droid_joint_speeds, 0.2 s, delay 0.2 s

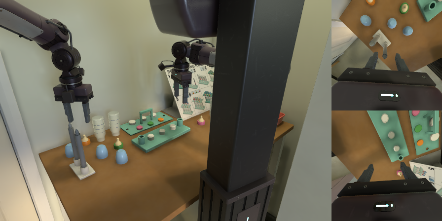R joints -14 2 -18 111 -20 -98 -47, 351 -92 208, 0 0 -100, 100 -9 0, 78. L joints 9 79 -41 118 -65 -25 86, 302 344 223, 0 0 -100, -51 -86 0, 50. Torso joints 944. Base. Camera -437 370 556, 82 -40 -41, -44 -90 -1

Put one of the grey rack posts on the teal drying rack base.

[0.00, 0.00, -0.01, 0.00, 0.00, 0.00, 0.01, 0.29, -0.01, 0.01, 0.00, 0.00, 0.01, 0.01, 0.00, 0.54, 0.000, 0.006, 0.001, 0.08]
